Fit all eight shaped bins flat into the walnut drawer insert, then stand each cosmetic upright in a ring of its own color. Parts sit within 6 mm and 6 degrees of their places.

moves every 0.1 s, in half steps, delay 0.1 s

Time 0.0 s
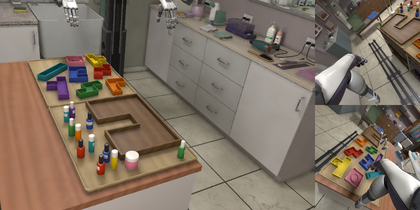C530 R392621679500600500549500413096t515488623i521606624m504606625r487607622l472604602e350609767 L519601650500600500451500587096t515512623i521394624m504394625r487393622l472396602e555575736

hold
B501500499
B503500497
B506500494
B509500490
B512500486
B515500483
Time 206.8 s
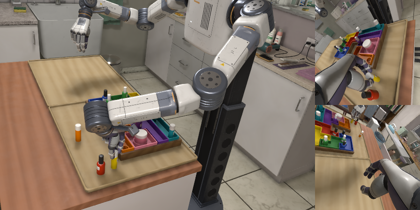C530 R423629599500600500486500401028t515525624i524569625m506569625r490540566l479539560e494601657 L481660447500600500472500404016t515470625i524439626m507439626r490460566l479461559e545590441

Lt501485495i499503498m500506497r500500497l501500497
L500488500t501489497m500505498
L500464502i499505498m500506498r500500497
L500436500r500500497l500500498
L502414500l500500498e518466470
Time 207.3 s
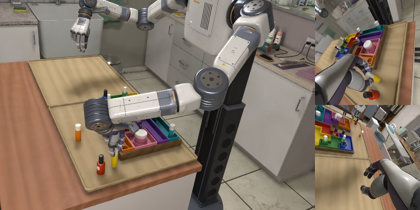C530 R423629599500600500486500401028t515525624i524569625m506569625r490540566l479539560e494601657 L481657447500600500472500404014t516468624i524438625m506439625r490460563l479461556e546589439

L500404515t500489497i499506499r500500497l500500498
L501412537l500499498
L502436565502500499500t500488497r500499497l500499498
L504464590504500499500t500487496i499506498m500507497l500499498
L504488604505500497500i499507498l500499498
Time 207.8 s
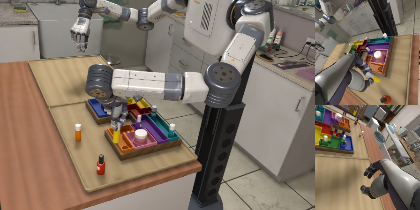C530 R423629599500600500486500401028t515525624i524569625m506569625r490540566l479539560e494601657 L481635455500600500472500404014t515468624i524439626m506440626r490460559l479460553e550583433

L505498611505500497500t501486496r499499498e495518513
L503502610506498500500l500499499e490518516
L503502608506498500500m500508497r499499499e487520519
L505502609504500499500r500498499
L506500607504500499500
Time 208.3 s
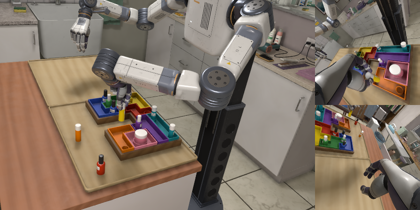C530 R423629599500600500486500401028t515525624i524569625m506569625r490540566l479539560e494601657 L483633484502600505473505404013t515468624i524439626m506440625r490458556l478458551e548588437

L504500606506500500500
L503500608507500498500
L504500606
L505502609504500499500e467516539
L504502606506500500500
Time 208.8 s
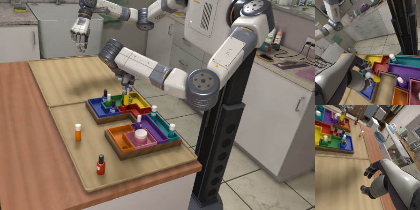C530 R423629599500600500486500401028t515525624i524569625m506569625r490540566l479539560e494601657 L484634513504600508473509404013t515468624i524439626m507440626r490457556l478458551e541594446

L504502604
L504510598504500499500
L504522590504500499500
L503538567
L503556538502500500500
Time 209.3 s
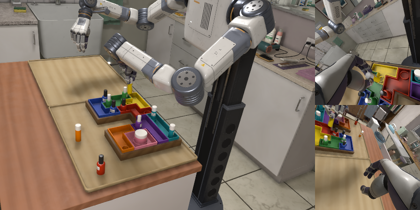C530 R423629599500600500486500401028t515525624i524569625m506569625r490540566l479539560e494601657 L485636540505599512473513405013t515468624i524439626m507440626r490457556l478458551e533599459

L501564513
L500560500
L500544498
L500520500
hold
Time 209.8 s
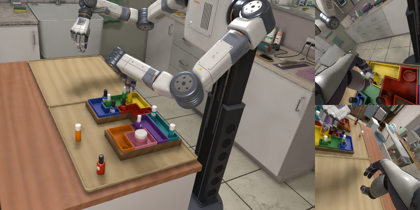C530 R423629599500600500486500401028t515525624i524569625m506569625r490540566l479539560e494601657 L485651545505599513473514405013t515468624i524439626m507440626r490457556l478458551e535605465

hold
hold
hold
L498508500504500499500
L496516499507500498500
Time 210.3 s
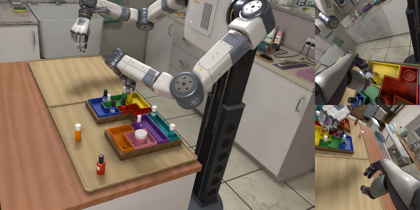C530 R423629599500600500486500401028t515525624i524569625m506569625r490540566l479539560e494601657 L485651545504599513473514405013t515468624i524439626m507440626r490457556l478458551e535606465

L496516499
L498512500
L502512509486500505500
L506514518475500508500e478484507
L504512516480500507500
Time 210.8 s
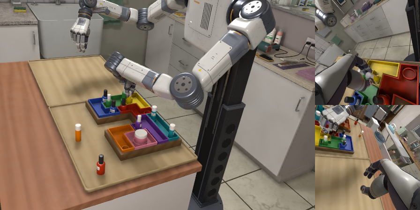C530 R423629599500600500486500401028t515525624i524569625m506569625r490540566l479539560e494601657 L485655546504599512473513405013t515468624i524439626m507440626r490457556l478458551e535607467

L500508506
L500504500
hold
hold
hold
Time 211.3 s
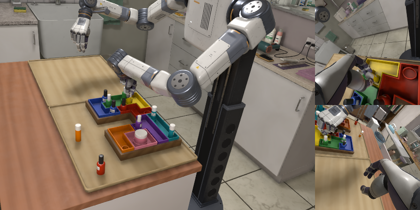C530 R423629599500600500486500401028t515525624i524569625m506569625r490540566l479539560e494601657 L485657547501600503472504404013t515468624i524439626m507440626r490457556l478458551e533605468

L500500500t501489497i499505498m499506497
L500498500t500496499i500502499m500502499
L500496500t500501500i500499500m500499500
L500490500t500503500i500497500m501497500
L499474498500498500500t500505500i500495500m500495500
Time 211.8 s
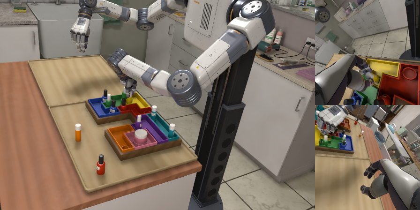C530 R423629599500600500486500401028t515525624i524569625m506569625r490540566l479539560e494601657 L485656547501600503473504404016t515469625i525438626m507439626r490457556l478458551e533605467

L494458492500496500500t500507500i499492500m500492500r500502504l501502502
L478460465498488500500t500504500i499495500m500494500l501503503
L459470434498478500500m500497500r500502507l500501504
L450484415498472500500r500500504l500501503
L447492410500472500500i500501500r500500503l500500502
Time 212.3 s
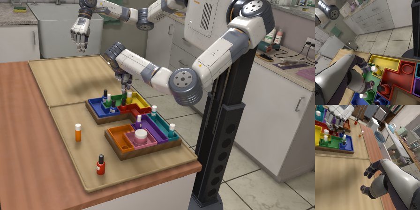C530 R423629599500600500486500401028t515525624i524569625m506569625r490540566l479539560e494601657 L479648538501600503484503401029t515475625i523431625m507431626r490459561l478460555e533601462

L445498409500470500500r500500502l500500502
L444500411498470501500r500500502l500500502
L446500412498470501500r500500502e507480473
L445500409498470501500r500500502l501500502
L445500409498470500500
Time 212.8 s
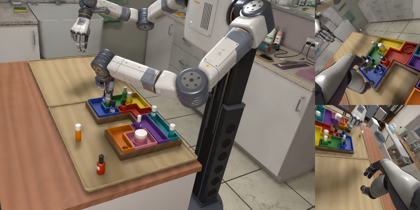C530 R423629599500600500486500401028t515525624i524569625m506569625r490540566l479539560e494601657 L464647513500600502512502401028t515475625i523432625m507431626r490459564l478461557e536597454

L444500411498470500500r500501501l501500502
L446500412498472501500r500501501l500500501
L448502414498472501500
L451506419498474500500
L453512426498476500500
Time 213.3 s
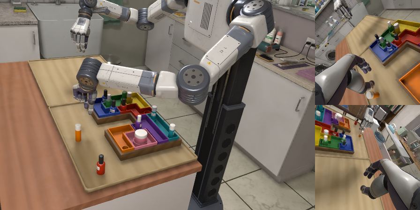C530 R423629599500600500486500401028t515525624i524569625m506569625r490540566l479539560e494601657 L450648490500600501538501408028t515475625i523432625m507431626r490460566l479461559e536594451

L468526448498482501500
L481534470498490501500
L493524488
L499508498500498502500
hold
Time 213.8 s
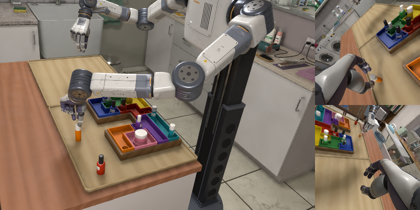C530 R423629599500600500486500401028t515525624i524569625m506569625r490540566l479539560e494601657 L444653479500600500548500412028t515475625i523432625m507431626r490460566l479461559e532593454

hold
L502514500
L502528500500500498500
L500532500
L498528500
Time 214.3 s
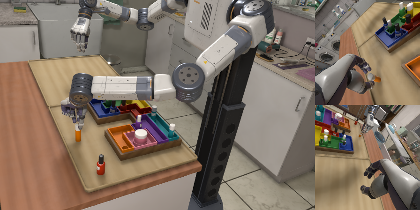C530 R423629599500600500486500401028t515525624i524569625m506569625r490540566l479539560e494601657 L444657480501600500549500413028t515475625i523432625m507431626r490460566l479461559e532594455

L500518500
hold
hold
Lt500494500i500505500m500506500
hold
Li500505500m500506500
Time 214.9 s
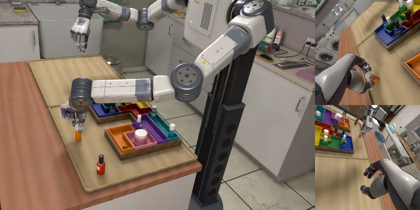C530 R423629599500600500486500401028t515525624i524569625m506569625r490540566l479539560e494601657 L444660480500600500549500413027t515474625i524433625m507432626r490460566l479461559e532595457

Lt500495500i500505500m500506500
Lt500495500i500505500m500506500
Lt500500499i500506500m500501500
Lt500495498i500502499m499503498
Lt501489496i499503498m499505497r500500498l500500499
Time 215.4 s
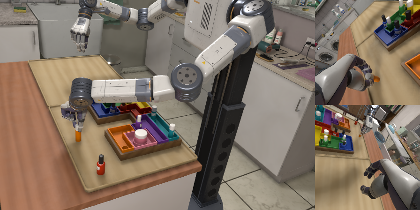C530 R423629599500600500486500401028t515525624i524569625m506569625r490540566l479539560e494601657 L444660480500600500549500413016t515470625i524440626m507439627r490460566l479461559e532595457

Lt501484496i499504498m499507497r500500497l501500497
Lt501488497i499504499m500505498
L500496500r500500497
L500476500i499505498r500500497l501500498e504488485
L502452500t500490497m500506497l500500498
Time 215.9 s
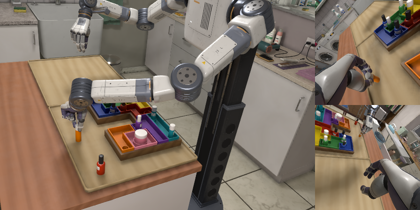C530 R423629599500600500486500401028t515525624i524569625m506569625r490540566l479539560e494601657 L444660480501600500549500413014t516468624i524439626m506439626r490460563l479461557e532595457

L511430497r500500497l500500498
L527420490502500500500m500506498r500500497l500500498
L559440480503500503500
L588470471507500504500t500488497i499505499r500499497l500499498
L604492467510500502500t500487496i499506498m499507497e605510436
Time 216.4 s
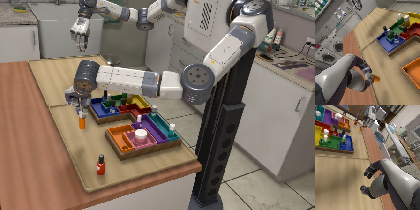C530 R423629599500600500486500401028t515525624i524569625m506569625r490540566l479539560e494601657 L450644478499600501549501413014t515468624i524440625m507439626r491460559l479461554e540591445

L604498467510500502500t501485496i499507498m499508497
L605502467510500502500r499499499l500499499
L601504468507500504500
L592512472507500504500r499499499l500499499
L581520475508500502500
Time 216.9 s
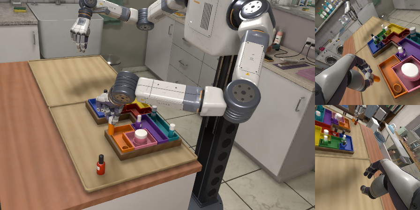C530 R423629599500600500486500401028t515525624i524569625m506569625r490540566l479539560e494601657 L478643469495600508549509413013t515467624i524440625m506439626r490459557l478459552e569593431

L554534483
L525542492r500498499
L507532498
hold
hold
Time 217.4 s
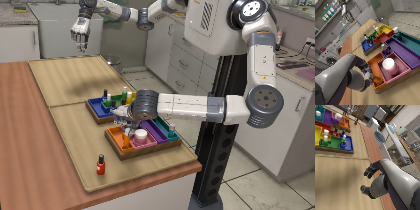C530 R423629599500600500486500401028t515525624i524569625m506569625r490540566l479539560e494601657 L490651465494599512549513414013t515467624i524440625m506439626r490457556l478459551e582594430

hold
L500510498503500503500
L501520496505500505500
L501520496503500505500
L500514498500502502500
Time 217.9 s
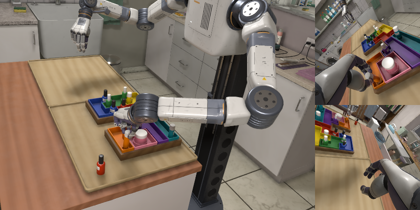C530 R423629599500600500486500401028t515525624i524569625m506569625r490540566l479539560e494601657 L490653465492599513548515414013t515467624i524440625m506439626r490457556l478459551e582595430

L496512509487502493500
L492514516477500486500e468488496
L490512514480500491500
L497508505
L500504500t500486495m500508496
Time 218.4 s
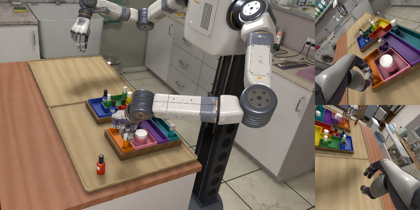C530 R423629599500600500486500401028t515525624i524569625m506569625r490540566l479539560e494601657 L489657467498600502548503412013t515467624i524440625m506439626r490457556l478459551e578595430

hold
hold
hold
L500498500t500489497i499505498m500506498
L500496500t500496499i500502499m500502499
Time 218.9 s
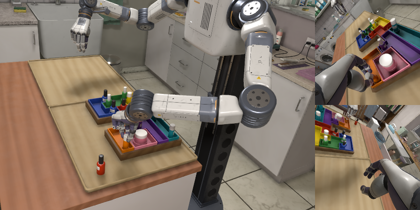C530 R423629599500600500486500401028t515525624i524569625m506569625r490540566l479539560e494601657 L489657467498600502548502412013t515468624i524440625m506439625r490457556l478459551e578595431

L500496500t500501500i500499500m500499500
L500490500t500503500i500497500m500497500
L500472500t500504500i500495500m500496500
L497454495
L479450468500498498500m500497500r500501502l500501501
